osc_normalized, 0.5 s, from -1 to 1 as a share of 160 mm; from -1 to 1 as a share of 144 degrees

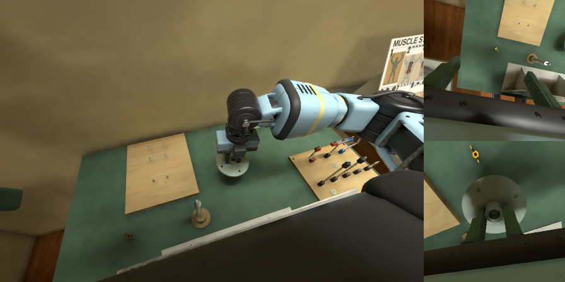R 438 -161 97, 0 0 -100, -19 -98 0, 28. L 303 222 381, 25 1 -97, 0 -100 -1, 110. Base. Head -16 52. Camera 198 -21 538, 59 -17 -79, -28 -96 0

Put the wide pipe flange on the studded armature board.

[0.000, 0.000, 0.000, 0.000, 0.000, 0.000, 1.00, 0.000, 0.000, 0.000, 0.000, 0.000, 0.000, -1.00, -0.073, 0.050, 0.033, 0.000, 0.000]
